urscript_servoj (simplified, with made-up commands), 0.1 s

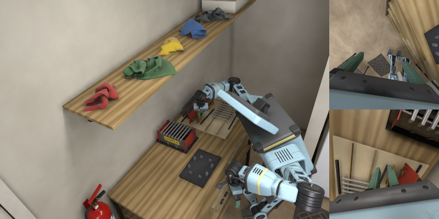R joints 136 95 -106 120 -90 94 -55, 355 -486 960, 2 -1 -100, 98 -18 2, 20. L joints 9 122 31 127 121 -81 47, 365 318 1084, 0 0 -100, 0 -100 0, 110. Torso joints 420. Base. Camera 643 1025 2275, 0 -79 -62, -98 11 -14
right: servoj([2.3651, 1.6646, -1.8505, 2.0920, -1.5761, 1.6362, -0.9582])
right: rq_move(209)
left: servoj([0.1484, 2.1312, 0.5468, 2.2095, 2.1177, -1.4067, 0.8288])
left: rq_move(0)
set_torso([0.420])
set_base([0.000, 0.000, 0.0000])

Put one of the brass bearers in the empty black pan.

right: servoj([2.4463, 1.7135, -1.9623, 2.0335, -1.6233, 1.6185, -0.8983])
left: servoj([0.1466, 2.1323, 0.5467, 2.2095, 2.1173, -1.4056, 0.8290])
set_base([0.000, 0.000, 0.0004])
